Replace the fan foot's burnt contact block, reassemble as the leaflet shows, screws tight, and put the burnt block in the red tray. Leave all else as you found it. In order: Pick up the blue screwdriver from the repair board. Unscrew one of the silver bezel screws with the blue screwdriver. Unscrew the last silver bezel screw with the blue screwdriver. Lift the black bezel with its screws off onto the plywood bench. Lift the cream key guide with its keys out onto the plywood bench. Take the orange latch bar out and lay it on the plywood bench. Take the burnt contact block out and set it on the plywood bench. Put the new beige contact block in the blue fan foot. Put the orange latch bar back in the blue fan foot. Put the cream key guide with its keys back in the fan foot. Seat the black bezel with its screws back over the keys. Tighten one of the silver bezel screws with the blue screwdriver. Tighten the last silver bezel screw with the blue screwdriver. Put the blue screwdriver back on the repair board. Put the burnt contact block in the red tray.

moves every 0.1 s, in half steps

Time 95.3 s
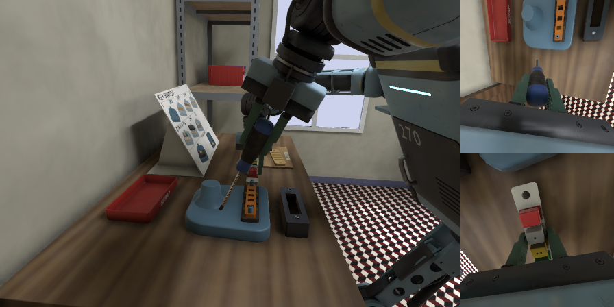C518 R522591460500600500400500509035e567522522 L514538364463591521587541472029e566487282

R500520500
R500506500
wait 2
R500502500
R500506500
R500510498e498498498
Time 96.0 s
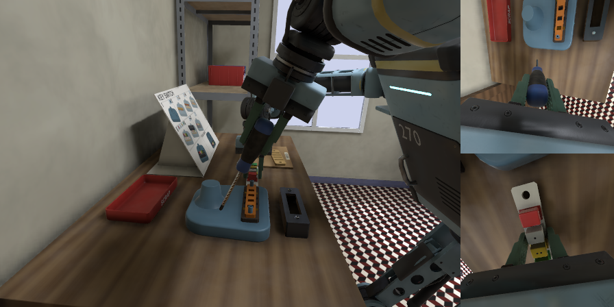C518 R522593460500600500400500509035e567524521 L514538364463591521587542472029e566487282

R500510498
R500510500
R502512502
R500512500
R500500500
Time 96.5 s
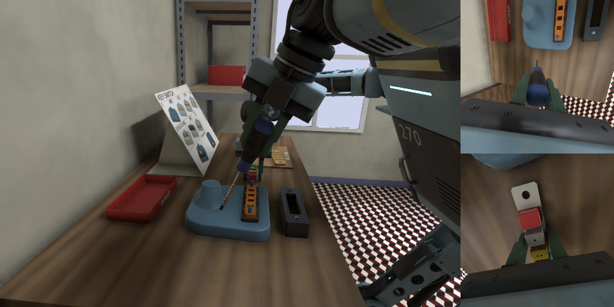C518 R522595460500600500400500509035e567524521 L514538364463591521587542472029e566487282

hold
hold
hold
hold
hold
R500500500500500500517
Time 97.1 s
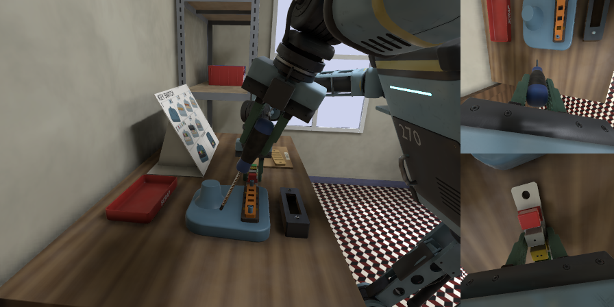C518 R522595460500600500400500509035e567524521 L514538364463591521587542472029e566487282

hold
hold
hold
hold
R500488500
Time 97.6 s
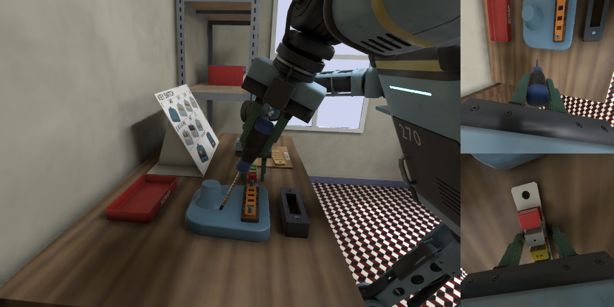C518 R522595460500600500400500509052e567524521 L514538364463591521587541472029e566487282

R500472500
R500458500
R500452500
R500444500
R500438500500500500490
